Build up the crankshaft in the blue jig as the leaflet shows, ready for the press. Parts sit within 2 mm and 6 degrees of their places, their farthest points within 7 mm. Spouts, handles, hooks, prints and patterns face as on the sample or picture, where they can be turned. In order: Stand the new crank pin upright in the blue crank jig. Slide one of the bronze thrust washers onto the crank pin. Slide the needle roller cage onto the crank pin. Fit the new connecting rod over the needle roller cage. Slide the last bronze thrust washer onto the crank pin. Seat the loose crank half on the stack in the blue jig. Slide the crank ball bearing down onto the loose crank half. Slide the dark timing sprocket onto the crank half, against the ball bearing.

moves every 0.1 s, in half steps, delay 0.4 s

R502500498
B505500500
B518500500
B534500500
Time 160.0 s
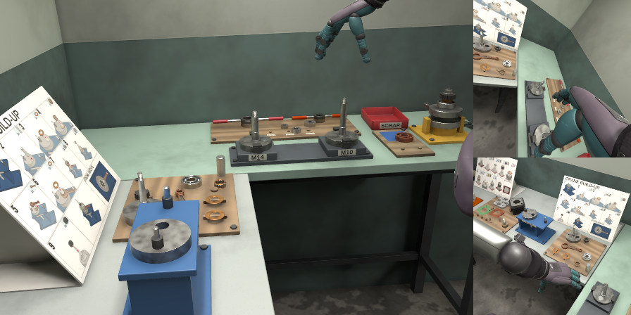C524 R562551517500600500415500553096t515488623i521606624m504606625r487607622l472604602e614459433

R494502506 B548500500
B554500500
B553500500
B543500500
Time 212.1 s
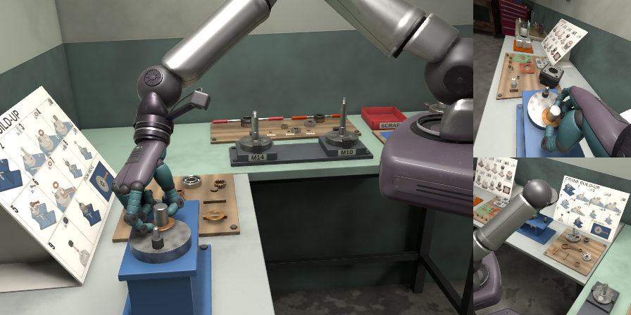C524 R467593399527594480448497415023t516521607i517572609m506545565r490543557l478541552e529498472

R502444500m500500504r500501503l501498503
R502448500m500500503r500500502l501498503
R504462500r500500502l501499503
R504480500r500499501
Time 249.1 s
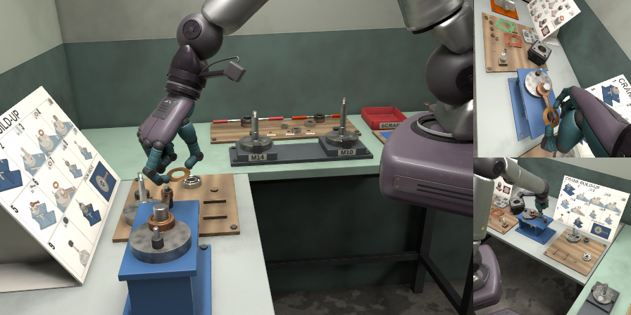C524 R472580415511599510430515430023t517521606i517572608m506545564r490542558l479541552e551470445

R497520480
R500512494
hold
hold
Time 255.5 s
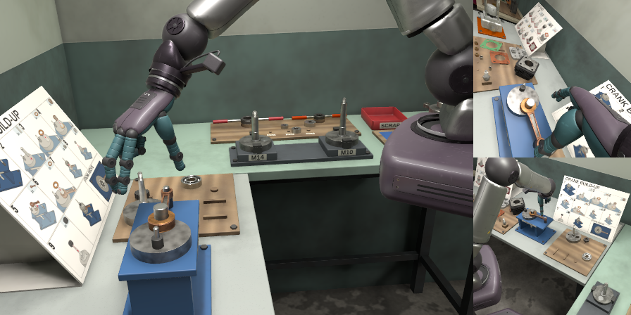C524 R461577415506599491430497428096t515488623i524606624m506606625r490541565l478539559e546475456

R461534618495470488500
R464538606497472490500
R471540588499476490500
R480548561500484494500
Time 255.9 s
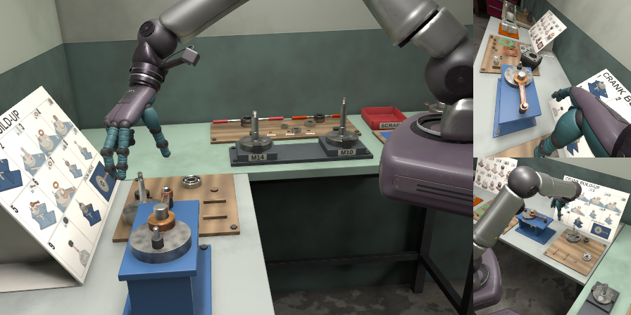C524 R454581436514598489444498417096t515488623i524606624m506606625r490541565l478539559e536488467

R490554537
R497562518500496500500
R500562508
R502550502
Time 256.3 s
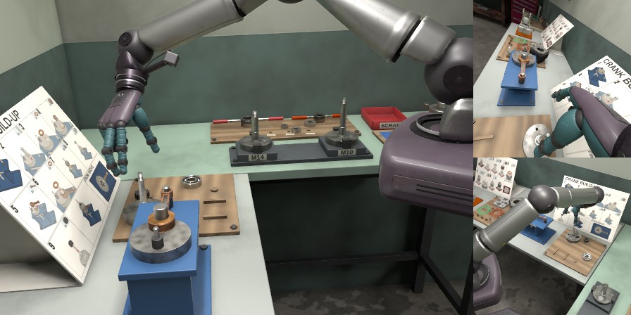C524 R447586453521597489458499409096t515488623i524606624m506606625r490541565l478539559e525507474

R502534500
R502516500
hold
hold
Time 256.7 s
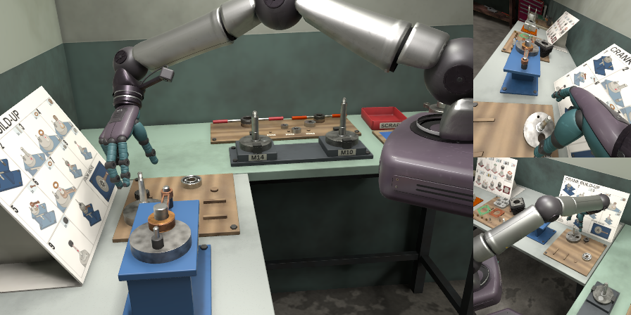C524 R445597459524597490463500407096t515488623i524606624m506606625r490541565l478539559e521518475

hold
hold
hold
hold
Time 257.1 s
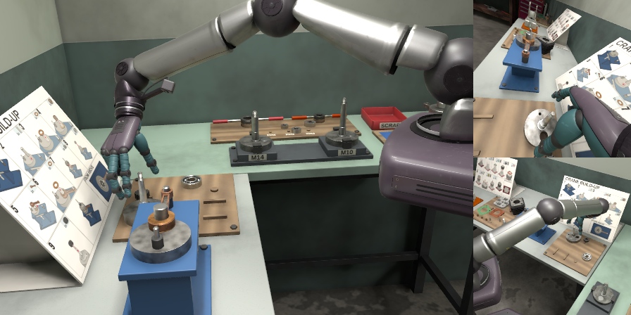C524 R445602459524597490463500407096t515488623i524606624m506606625r490541565l478539559e520520475

R504510500
R506524498
R506550498
R504566500
R504570500
R502562500
R504546500
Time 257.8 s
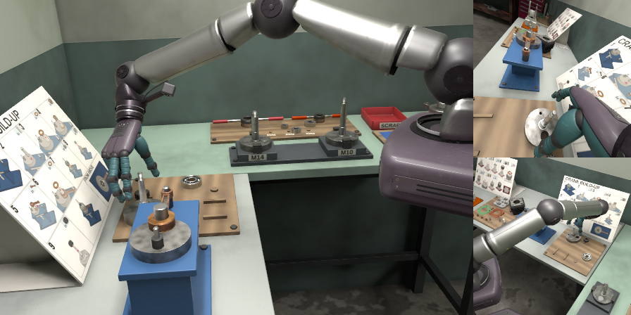C524 R445605459524597490463500407096t515488623i524606624m506606625r490541565l478539559e520521475

R504530500t500509501i500492501m500495500
R502516500
Rt500508501i500493501m500495500
R502502500t499501500i500499500m500495500
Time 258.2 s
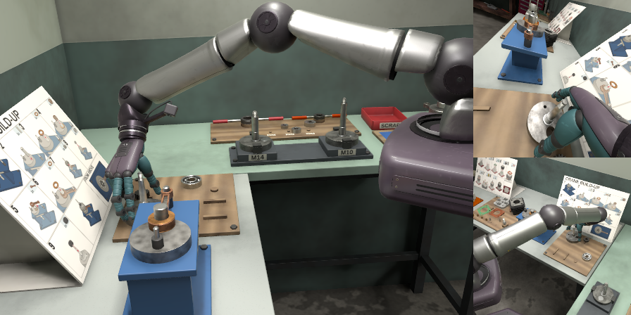C524 R445616459524597490463500407096t515488623i524606624m506606625r490541565l478539559e518528476

Rm500495500
Rm500495500
Rt500510501i499495501m500497500
Rt501523502i499489502m500492501r500500498l501500498
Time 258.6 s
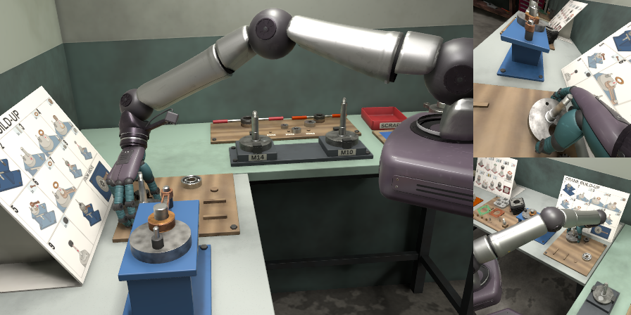C524 R445619459524597490463500407090t516495624i524599625m506600625r490541565l478539559e518531476

Rt501535500i499483502m500485500r500500497
Rt501537500i499482502m500483500l501500497
Rt501536498i499481501m500482499r500500497
R502490500r500500497l501500498
R502484500t501536498l500500498
R502482500r500500497l500500498
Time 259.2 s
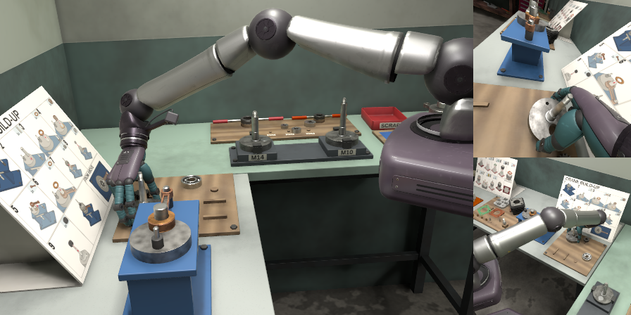C524 R445619459524597490463500407086t515497624i524598625m506599625r490541563l479539557e518531476

hold
Rt503536499r500501497l500501498
R502484500
hold
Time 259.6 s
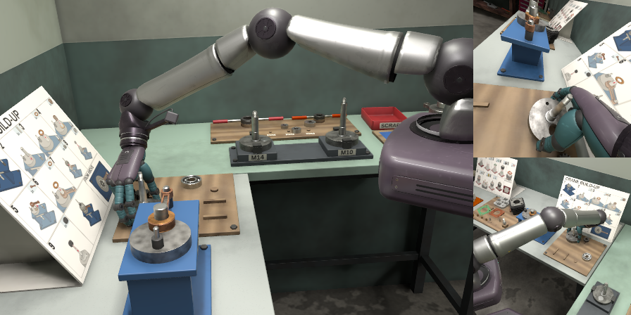C524 R445619459524597491463500407086t515498624i524598625m506599625r490540560l479539555e518531476

Rt504536499r500501498l500501499
R502486500t505542497i498479502m500479499l500501499
R502476500t505546495i498476501m500477498r499501499l500501499
R502462500t505547495r499501499l500501499
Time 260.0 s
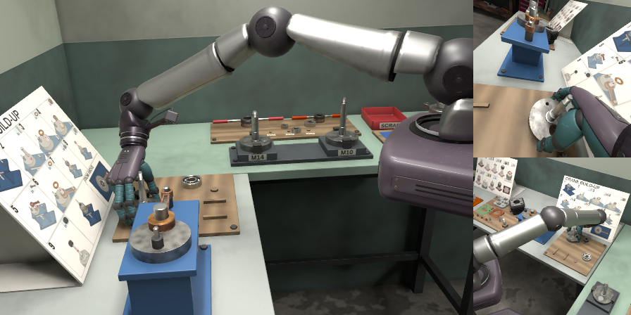C524 R446619459524597491463500407086t514497624i524598625m506599625r490541557l479540553e518530476

R502434498500502500500m500477498
R504398492
R509376479500506500500
R514368463500506500500
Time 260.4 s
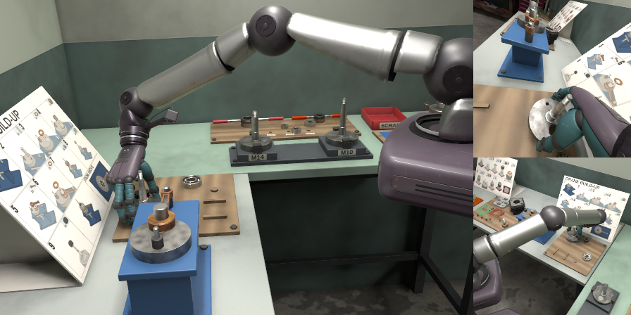C524 R446618459524597491463500407086t515497624i524598625m506598625r490542556l478541551e518529476

R521378441500508500500e532398474
R526388425500508500500e534400466
R531400412500508500500e536404460
R536410404500508500500e538412458
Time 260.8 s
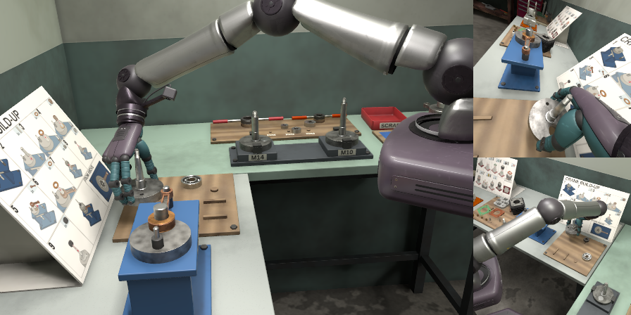C524 R446603457524597490461500408085t515498624i523598625m506598625r490543556l478542551e521520476

R538422394498508500500e537422456
R539432388498508500500e537430454
R541442384498508500500e535436452
R541450382500508502500
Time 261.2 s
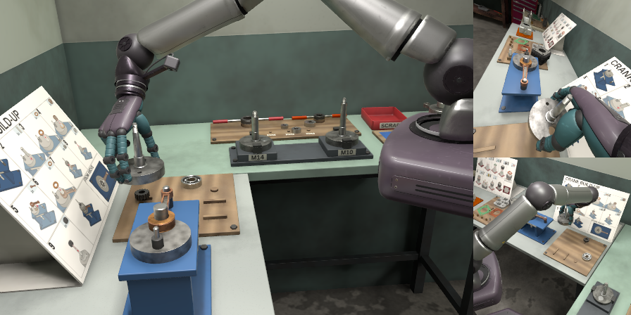C524 R450586444523597490457501410085t515498624i523598625m505598625r490543556l478542551e527502471

R541460380500508502500
R541468380500508500500
R541476384500508500500
R538484392500508500500
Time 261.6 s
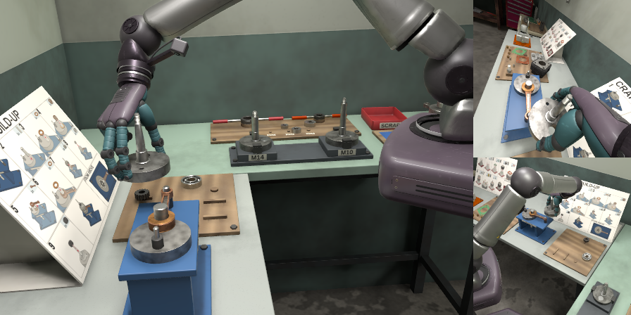C524 R457576425523597488453500412085t515498624i523598625m505598625r490543556l478542551e534489463

R533494410
R526502431498504500500
R516508459
R509508479
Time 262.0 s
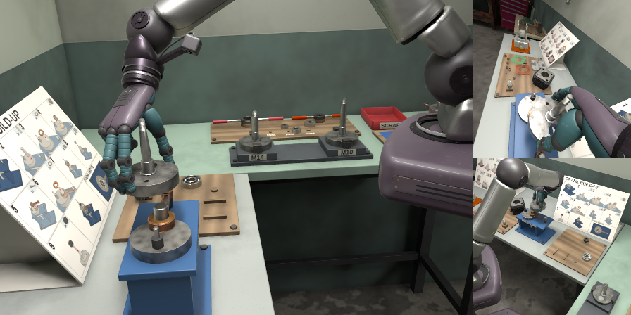C524 R464573404522597487448501414085t515498624i523598625m505598625r490543556l478542551e539481455

R504504494
R502496500500500502500
hold
hold
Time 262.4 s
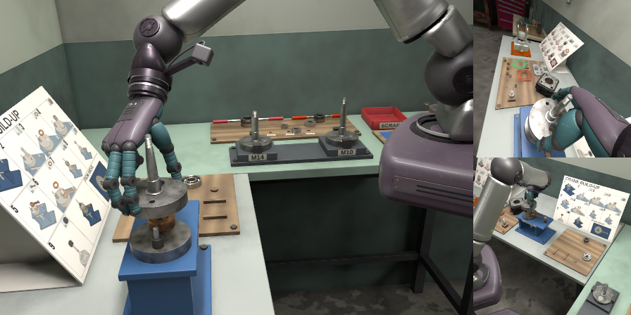C524 R468575393522597487446501416085t516498624i523598625m505598625r490543556l478542551e540479450

hold
hold
hold
R502494500t502547495i499475501
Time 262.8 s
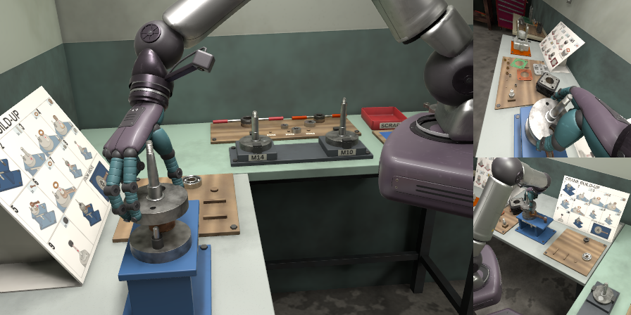C524 R468576392522597487446500416085t516498624i523598625m505598625r490543556l478542551e539479450

R502498502
R502502502500498502500
R504502502
R504500502
R504498502
R502496502t505547495
hold
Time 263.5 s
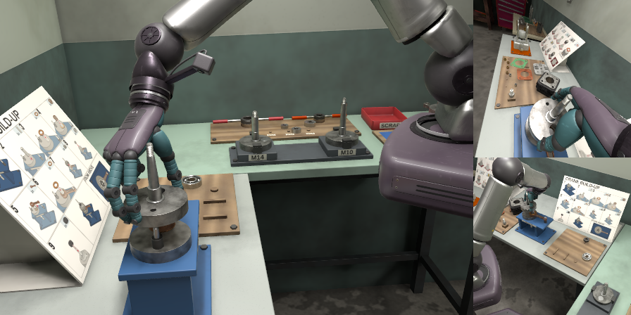C524 R468577392522597487446500416085t514498624i524598625m506598625r490543556l478542551e539480450

R502492500
R502492500
hold
R502494502
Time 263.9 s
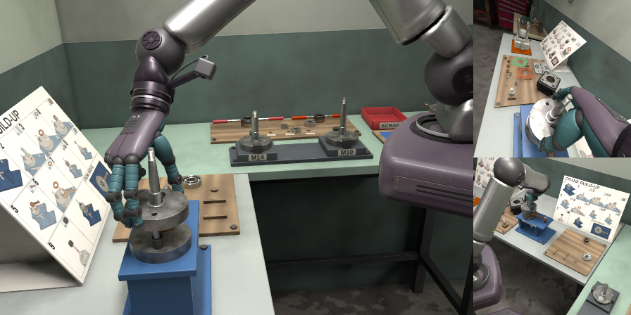C524 R468579393521597487447500415085t514498624i524598625m506598625r490543556l478542551e538481451

R502494502
R502498502
R502502502
R502504502
R502488502
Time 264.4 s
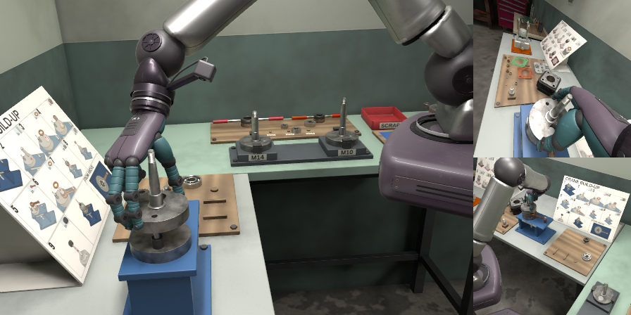C524 R468580392521597487447500415085t515498624i524598625m506598625r490543556l478542551e538481451

hold
hold
hold
hold
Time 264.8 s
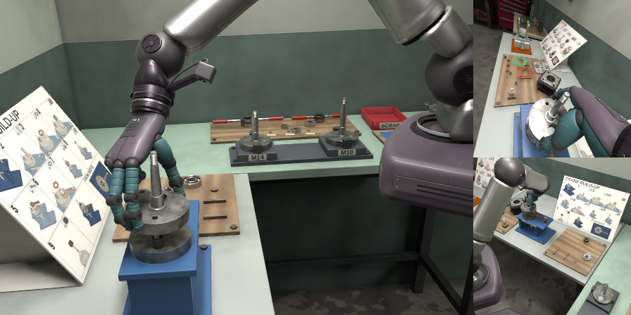C524 R468580392521597487447500415085t517497624i524598625m506598625r490543556l478542551e537481451

hold
R504498502t501529500i498485502m500486500
Rt500505500i500498500m500498500
R504496502498500500500t500498500i500502500m500502500
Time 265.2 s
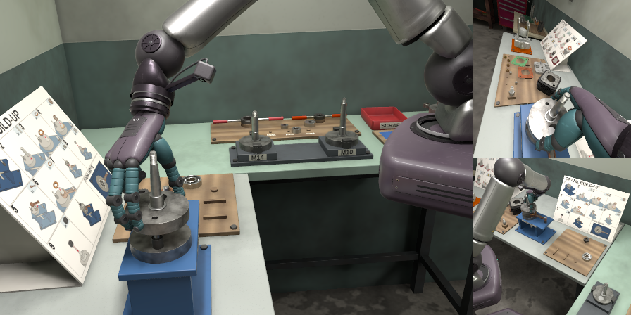C524 R468580392521597487447500415085t516498624i524598625m506598625r490543556l478542551e537481451

Rt500496500i500503500m500503500
Rt500492499i500505500m500506500r500499502l500499501
R504500500t499492499i500506499m501506500l500500503
Rt499495499r500500505l500499504
Rm500501500r500499504l501498506
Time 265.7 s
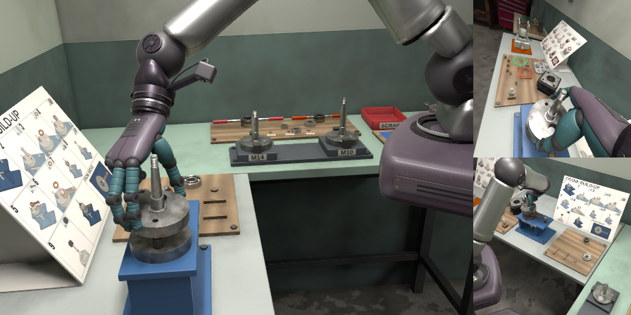C524 R468580392521597487447500415090t516496624i524600625m506601625r490543556l478542551e537481451

Rr500499507
Ri500499500l501500502
Rr500499503l501500502
Rr500500502
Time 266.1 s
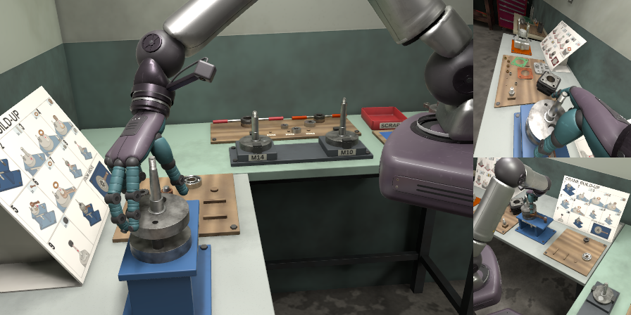C524 R468580393521597486447500415096t515488623i524606624m506607625r490542559l478541554e537481451

R502494500
R502484500
R502476500t500509501i500486501m500490500
R504470502t500512501i500484501m500488500
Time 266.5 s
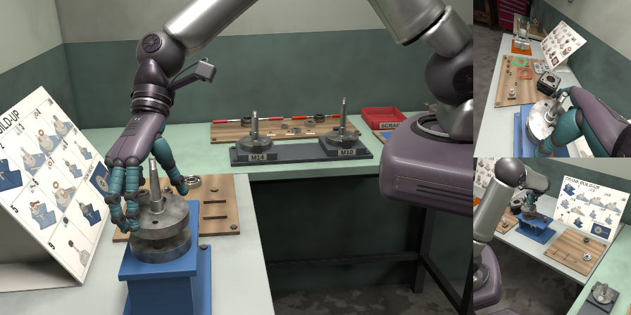C524 R468580392521597486447500415096t515488623i524605624m506607625r490540565l479540558e537481451

R504474502500496502500t500513501i500486501m500488500
R504482500500486506500t500512500m500488500
R504490498501474512500t500504500i500497500m500498500
R504496498501468514500t500516500i499490499m500493499r500500498l500500499
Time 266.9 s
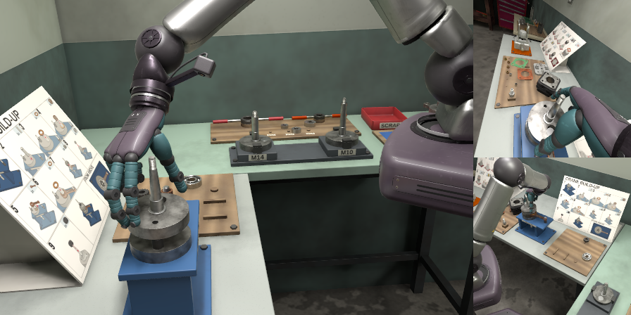C524 R468578392521597486447500415092t515493624i524597625m506601625r490541566l479540559e538481451

R504498498501466516500t500503500i499500500m500498500r500499500l500500501
R504500500501466514500t500517499i499494500m500490499r500500499l500500499
R504500500501466514500t500495499i500503500m501499500r500500501l500500501
R504498500501466514500t500495500
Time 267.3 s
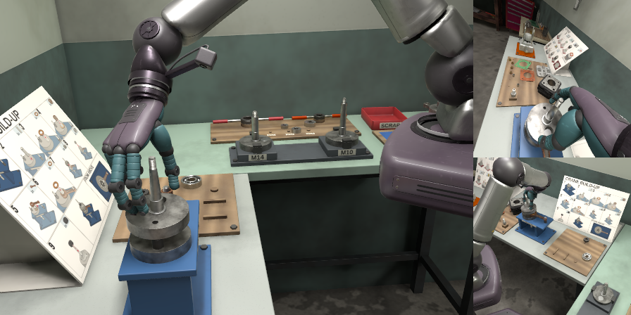C524 R468575392518598488455498411069t515505624i524587625m506590625r490541566l479540559e539480451

R504498500501466514500i501504500
R504498498501466516500
R504500498501468516500
R504500498501468516500
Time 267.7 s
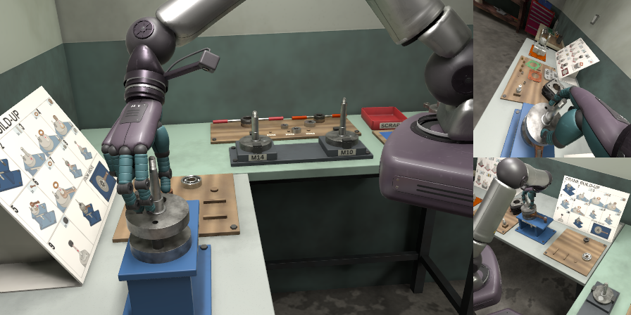C524 R468575392512599492475495403055t515514624i523583625m506584625r490540565l478540559e537482453

R504502500501472512500
R504508500500480508500
R504514500
R504518502
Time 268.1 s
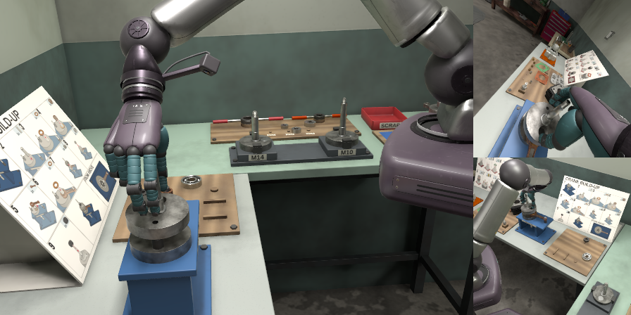C524 R468575392504600494495495400063t515508625i524586625m507586625r490540566l478540560e535484454

R504520502
R504522502
R504526502t500499500
R504532504
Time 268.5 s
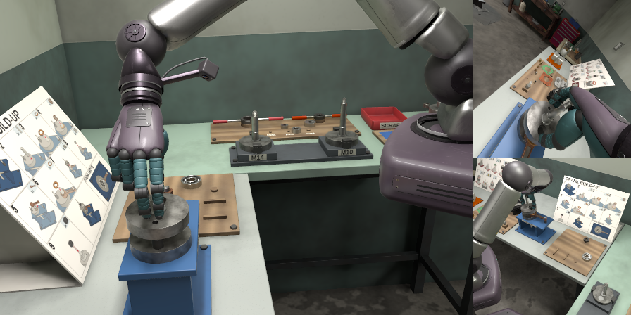C524 R468577392500600494506494400064t515508624i524586625m507586625r490540566l478540560e534486455

R502538504
R504538504
R504536504
R504538506
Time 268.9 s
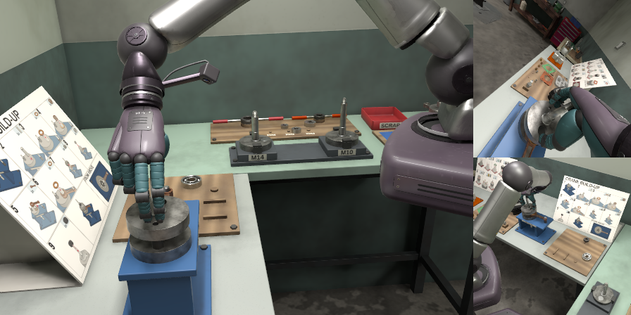C524 R468579392499600496506496400064t515508624i524586625m507586625r490540566l478540560e533486455

R504540506
R504540506494500498500
hold
hold
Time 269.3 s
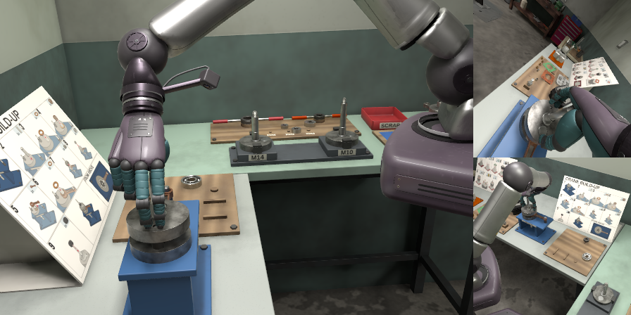C524 R468580392499600497506497400065t515507624i524586625m507586625r490540566l478540560e532487454

R502518504t501494501i500506500m499507500
R502496504t501493502i500508500m499508501
R502482502t501492502i500508500m499508501e506494506
R502466504t501492500i500502500m500502500
R504434502t500498499i500499500m500499499
R506410502t500501499i500494500m501495500
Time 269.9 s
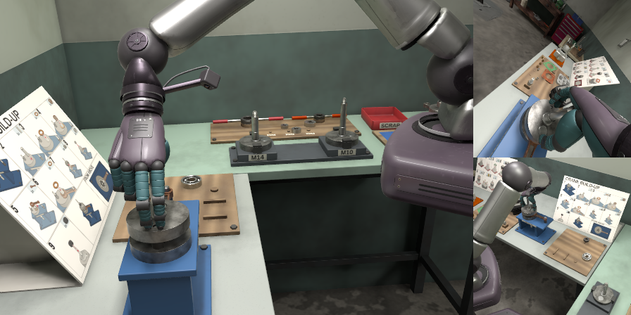C524 R468581392499600498506498400065t514507624i524587625m507587625r490540566l478540560e532487454

R504396506498502500500t500509499i500490500m500490500
R503398514500504500500t500511500i500495500m500495500
R504418538500510500500t499504500i500495500m500495500
R504444566500514500500t499500500i500499500m500499500
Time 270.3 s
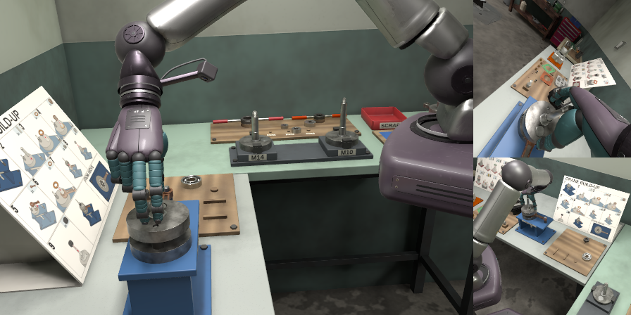C524 R468578392500600496506496400080t515499625i524594625m506594626r490540566l478540560e534485454

R504478598502520500500t500508500i499495500m500495500r500500499l501500499
R505506618502524500500t500503500i500499500m500498500r501500500l501500500
R505530628502526500500t501511500i500494500m500494499r500500499l501500499
R505542628502526500500t500498500i500501500m500501500r500500501l500500501
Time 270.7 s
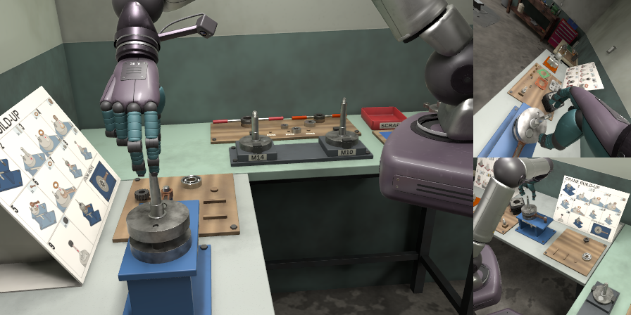C524 R468559395500600495504495400063t515508624i524586625m506586625r490540566l478540560e541479454

R505552626502526500500t500498500
R505558622502526500500
R505562622502526498500m500501500e506514538
R503564620502526500500e500518538
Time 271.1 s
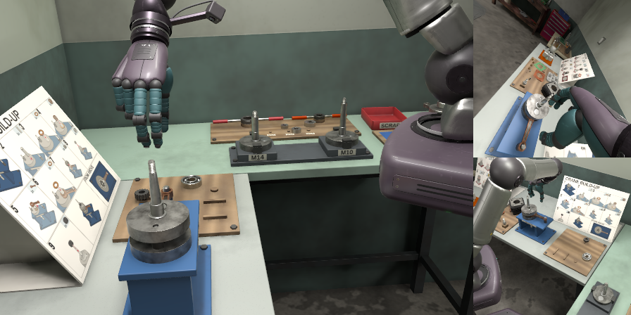C524 R468558413499600496491496401055t515512625i524582625m506582625r490540566l479540559e548475461

R503568618502526500500
R505570617502526500500
R505572617502526500500
R505574615502526498500
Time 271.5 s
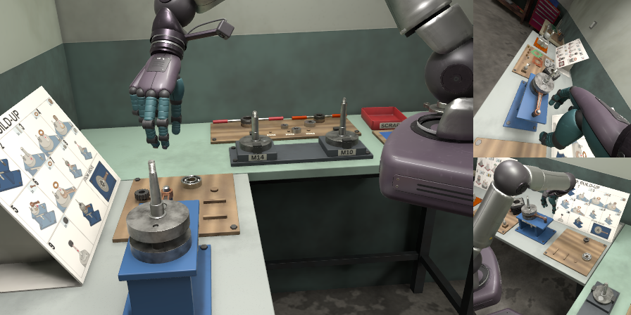C524 R468568434499600497475497403058t515511625i523583625m506583625r490540566l479539560e550476468

R503574614502526500500
R503576612502526500500
R504578610502526500500
R504580608502526500500
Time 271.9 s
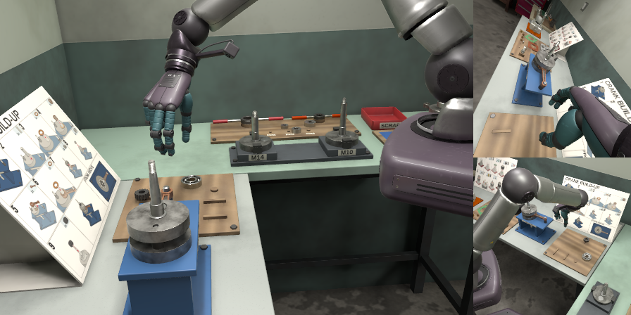C524 R468580455499600498460497408058t515511625i523583625m506583625r490540566l479539560e549481476

R502580602502526498500
R503578594502524500500
R503570580502518500500
R502558562502512500500
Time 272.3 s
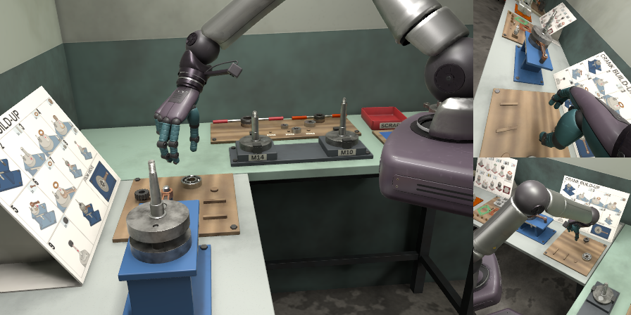C524 R468593474499600499447498415058t515511625i523583625m506583625r490540566l479539560e548488485

R502544538
R503532518
hold
R502506500
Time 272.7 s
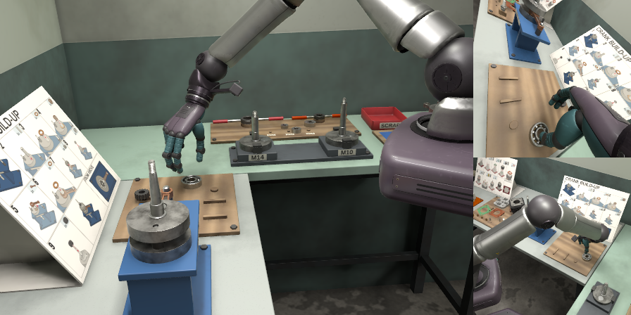C524 R467607491500600499435499424058t515511625i523583625m506583625r490540566l479539560e546498493

hold
hold
hold
hold
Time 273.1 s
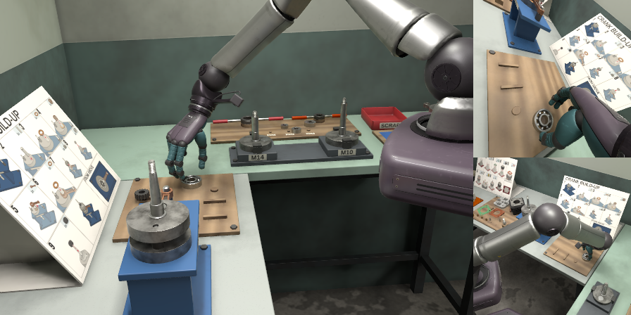C524 R467613496500600500433500425058t515511625i523583625m506583625r490540566l479539560e545503497

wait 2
R500506498
R500514498
R500524498e488518501
R502528498e488520503
R502526498e490518503
R502518498t500505500i500495500m500495500e494514504
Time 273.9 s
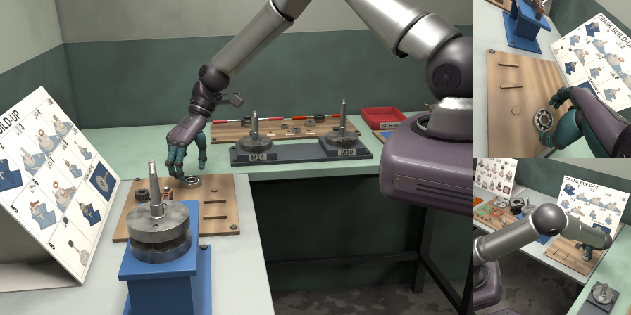C524 R467614496500600500433500425058t515511625i523583625m506583625r490540566l479539560e545503496

R502510500
Ri500495500m500495500
R502502500t500499500i500495500m500495500
Ri500495500m500495500
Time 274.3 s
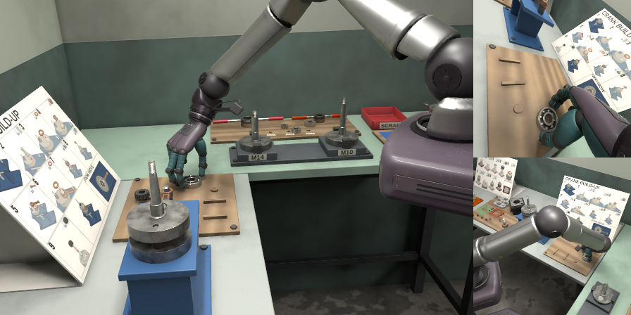C524 R467619496500600500433500425058t515511625i523583625m506583625r490540566l479540560e543506497

Rt500502500i500499500m500499500
Rt501510499i500499500m500499500r500500498l500500498
Rt501517498i500497499m500497499r500500497
R502496500t501516497i500495499m500495498l501500497
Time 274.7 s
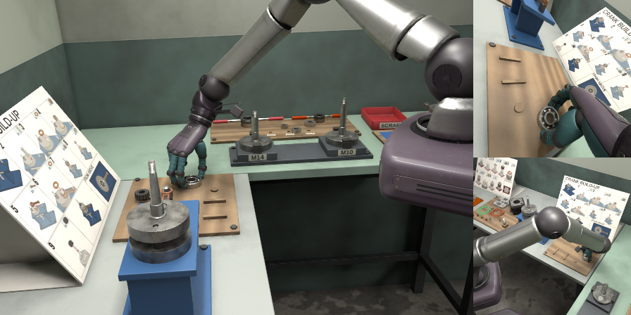C524 R467620496500600500433500425049t515513625i523577625m506577625r490540566l479539560e543507497

R502486498t501516498i499492499m500492498r500500497
R500470496i499491499r500500497l501501497
R501448486500502500500t500514498r500500497
R502430470500504500500r500500497l500500498
R501416440500510500500r500500497l500500498
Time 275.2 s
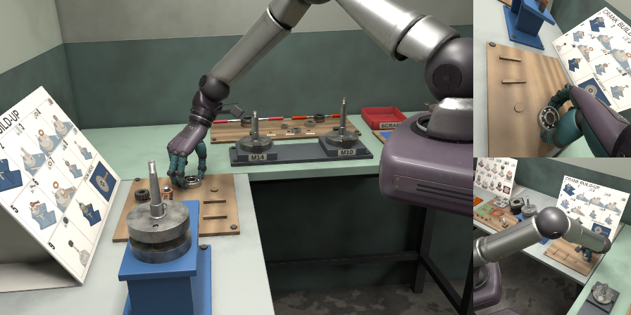C524 R467620496500600500433500425046t515516624i524578625m506577625r490540564l479540558e543507497

R501410416500514500500
R502408396500516500500r500501497l500501498
R503410388500518500500
R503414384500518500500
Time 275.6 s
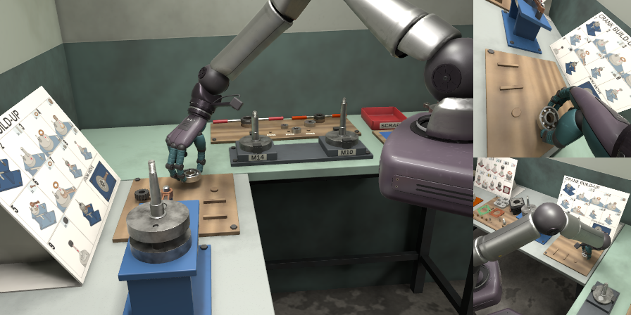C524 R467613494500600500433500426046t515516624i524577625m506577625r490540561l479540555e545502495

R501418384500518500500t502515497r499501499l500501498
R501420382500518500500
R501422380500518502500e528438405
R503424378500518502500t501515498r500502499
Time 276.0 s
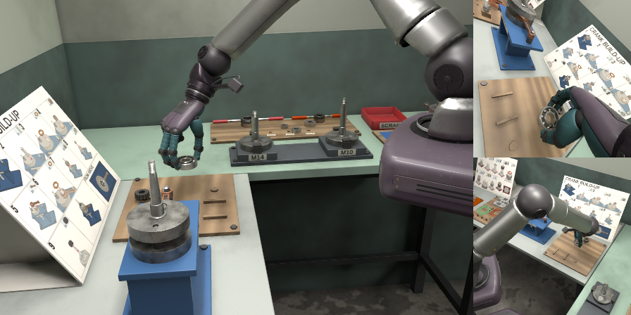C524 R467598478500600500426500432046t515516624i524577625m506577625r490541557l479541552e549487485

R503426378500518500500
R501426378500518500500
R501428378500518500500
R501428376500518500500
